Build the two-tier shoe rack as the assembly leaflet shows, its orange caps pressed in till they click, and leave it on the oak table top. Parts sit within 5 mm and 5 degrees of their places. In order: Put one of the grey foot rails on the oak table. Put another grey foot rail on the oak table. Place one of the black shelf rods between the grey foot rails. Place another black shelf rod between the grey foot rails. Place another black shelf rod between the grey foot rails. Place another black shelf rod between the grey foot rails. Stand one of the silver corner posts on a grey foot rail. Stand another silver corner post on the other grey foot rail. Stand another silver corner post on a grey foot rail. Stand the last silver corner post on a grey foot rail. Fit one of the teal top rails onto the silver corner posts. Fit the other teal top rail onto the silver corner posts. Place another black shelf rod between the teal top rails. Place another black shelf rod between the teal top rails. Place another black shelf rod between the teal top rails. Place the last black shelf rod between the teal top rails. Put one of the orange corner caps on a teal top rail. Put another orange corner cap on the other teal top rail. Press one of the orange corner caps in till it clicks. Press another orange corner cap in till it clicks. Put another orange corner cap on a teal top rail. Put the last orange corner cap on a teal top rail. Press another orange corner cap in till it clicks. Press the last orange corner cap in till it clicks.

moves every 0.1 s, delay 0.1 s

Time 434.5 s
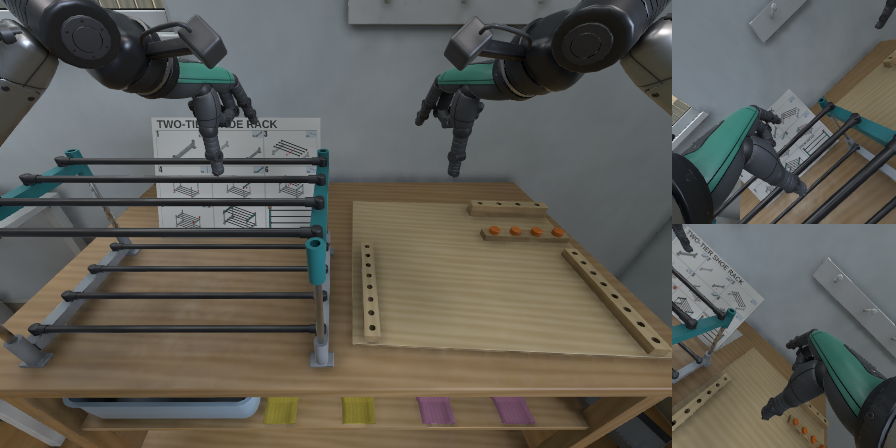C537 R539539352492595530477469592071t515488623i516604624m506543574r490541566l479539560e604545273 L463537353509595530473532409072t515512623i516395624m506457574r490460566l478461559e394552278 E500527

B501431500
B501430500
B501430500
B501430500
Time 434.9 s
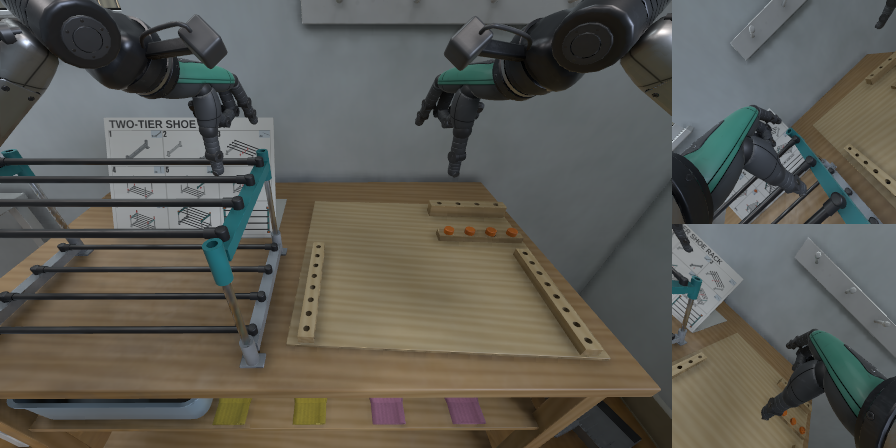C537 R539539352492595530477469592071t515488623i516604624m506543574r490541566l479539560e603545273 L463537353509595530473532409072t515512623i516395624m506457574r490460566l478461559e394552278 E500527

B501430500
B501431500
B502433500
B501435500
